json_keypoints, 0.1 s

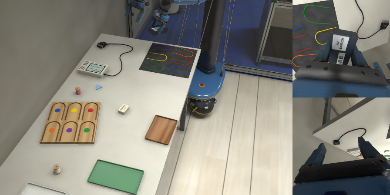R 560 -186 148, 57 3 -82, -17 98 -8, 94. L 598 117 201, 31 -18 -93, 17 -96 24, 58. Base. Camera 1813 1533 1311, -46 -58 -67, -78 63 -1
{"right": {"points": [491.8, -189.6, 246.7, 569.9, -241.7, 152.6, 550.4, -129.7, 143.6]}, "left": {"points": [561.2, 138.0, 313.6, 605.2, 79.6, 210.8, 591.7, 153.8, 192.2]}, "base": [0.0, 0.0, 0.000]}

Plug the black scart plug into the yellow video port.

{"right": {"points": [491.8, -188.5, 246.8, 569.9, -240.6, 152.8, 550.4, -128.7, 143.7]}, "left": {"points": [561.1, 139.3, 313.6, 604.1, 85.4, 209.6, 592.3, 150.0, 193.3]}, "base": [32.1, -43.9, 0.052]}
